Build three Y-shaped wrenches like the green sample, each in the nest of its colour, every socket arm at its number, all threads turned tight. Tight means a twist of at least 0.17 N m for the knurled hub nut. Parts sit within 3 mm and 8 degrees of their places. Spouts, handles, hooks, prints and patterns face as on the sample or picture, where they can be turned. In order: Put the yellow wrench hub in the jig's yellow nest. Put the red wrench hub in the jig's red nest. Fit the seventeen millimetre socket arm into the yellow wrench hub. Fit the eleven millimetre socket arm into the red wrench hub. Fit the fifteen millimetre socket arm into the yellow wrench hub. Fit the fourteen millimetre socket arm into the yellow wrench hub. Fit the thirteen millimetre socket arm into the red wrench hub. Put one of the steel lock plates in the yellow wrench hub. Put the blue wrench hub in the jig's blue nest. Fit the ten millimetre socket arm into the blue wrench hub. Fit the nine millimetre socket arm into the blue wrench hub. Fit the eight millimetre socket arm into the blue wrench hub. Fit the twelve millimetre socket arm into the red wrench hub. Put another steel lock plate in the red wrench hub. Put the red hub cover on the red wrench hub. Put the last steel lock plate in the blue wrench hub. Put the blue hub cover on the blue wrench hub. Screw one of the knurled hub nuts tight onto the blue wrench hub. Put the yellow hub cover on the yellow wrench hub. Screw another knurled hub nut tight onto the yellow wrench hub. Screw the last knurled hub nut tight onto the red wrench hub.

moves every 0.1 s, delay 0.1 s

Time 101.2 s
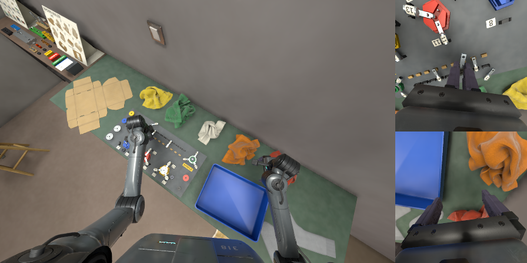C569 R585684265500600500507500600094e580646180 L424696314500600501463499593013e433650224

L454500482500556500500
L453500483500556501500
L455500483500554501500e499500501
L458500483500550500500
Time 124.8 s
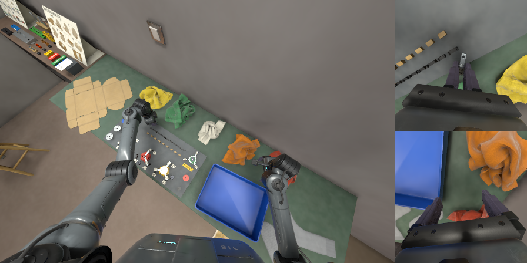C569 R585684265500600500507500600094e580646180 L425705344500600501469499595016e427636257

L487478466500451500500
L486489462500446500500
L487497461499445500500
L487500462499445500500
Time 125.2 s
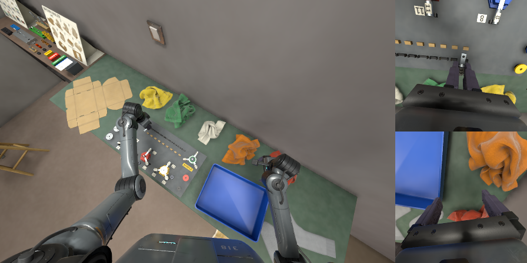C569 R585684265500600500507500600094e580646180 L420695330500600501416500554016e434645241

L486500463500446500500
L486500462500446500500
L486501462499445500500
L486501462499445500500
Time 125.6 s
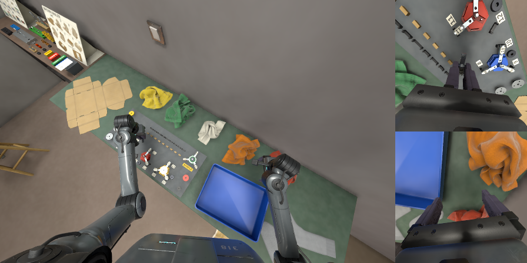C569 R585684265500600500507500600094e580646180 L413695311500600500408500462016e433650221

L486500463500446500500
L488500464500448500500
L489501467500452500500
L491504476499465500500
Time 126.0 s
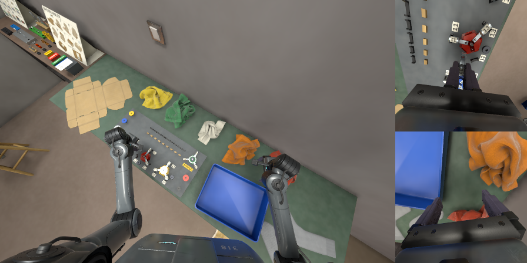C569 R585684265500600500507500600094e580646180 L408695296500600500457500410016e432651210

L494509486499479500500
L498517495500490500500
L500524498
L501521499
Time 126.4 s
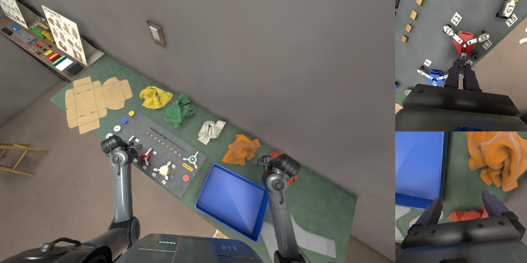C569 R585684265500600500507500600094e580646180 L405699289500600500493500400016e432651204

L500513500
L500506501
L500502501
hold
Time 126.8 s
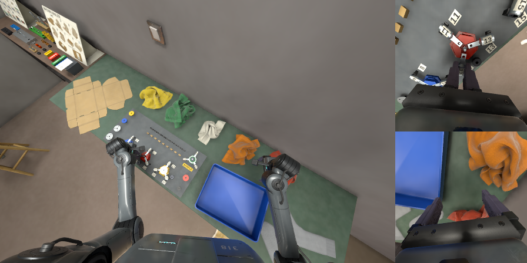C569 R585684265500600500507500600094e580646180 L406706289500600500493500400016e435651204

hold
L500502500
L500505500
L500507500
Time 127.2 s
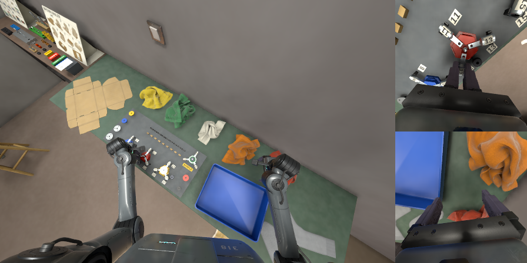C569 R585684265500600500507500600094e580646180 L406707289500600500493500400016e435651205

L500507500
L500505500
L500503500
hold
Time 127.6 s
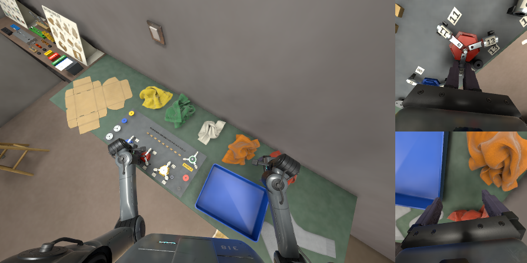C569 R585684265500600500507500600094e580646180 L406709289500600500493500400016e436651205

hold
hold
L500500500500500500510
L500500500500500500508
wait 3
